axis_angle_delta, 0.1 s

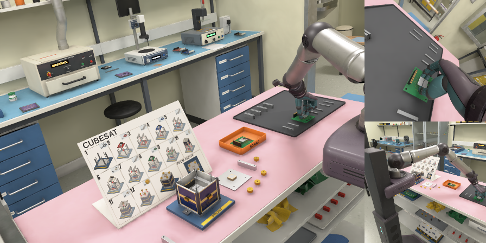R 578 -469 890, 0 0 -100, 0 -100 0, 23, tips 15 25 125, 24 64 126, 7 64 126, -10 40 66, -21 39 60. Base. Camera -223 833 1585, 73 -55 -41, -64 -75 -14

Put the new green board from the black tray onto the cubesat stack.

position: 0.0 0.0 0.0; gripper: 0.7; thumb: 0.2 1.7 -0.4; index: -0.1 -0.6 -0.2; middle: -0.1 -0.6 -0.3; ring: 0.0 0.0 -0.3; little: 0.1 0.0 -0.3
base: 0.0 0.0 0.0
